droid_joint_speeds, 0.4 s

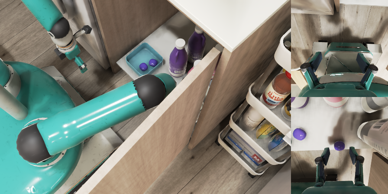R joints 16 65 95 -65 19 44, 517 -266 154, 11 0 -99, 0 -100 0, 58. L joints -26 38 136 -53 23 78, 328 62 337, 0 0 -100, 0 -100 0, 96. Torso joints 46. Camera 158 -579 1432, 23 30 -93, 74 -68 -4

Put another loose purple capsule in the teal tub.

[0.00, 0.01, -0.02, 0.07, 0.01, -0.07, 0.39, 0.00, 0.00, 0.00, 0.00, 0.00, 0.00, 0.00, 0.000]
